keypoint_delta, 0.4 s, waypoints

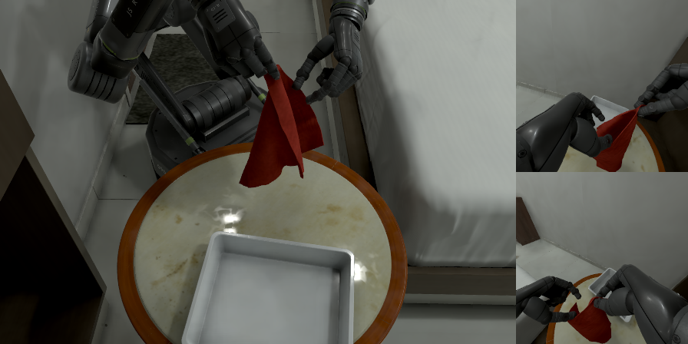R 23 400 579, 52 85 12, 23 0 -97, 0, tips 15 40 126, 16 53 126, 6 45 63, -10 43 56, -22 42 51. L 84 458 603, -68 64 -36, -45 3 89, 17, tips 15 -24 124, 15 -68 125, 6 -45 72, -10 -40 65, -22 -39 59. Camera 1274, 0 74 67, 100 0 0

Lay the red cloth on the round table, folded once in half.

R499495497t502519493i504482493m500500500r500500500l501499500 L525499508501500496497501504t500499500i500500500m500501501r500500500l500500501
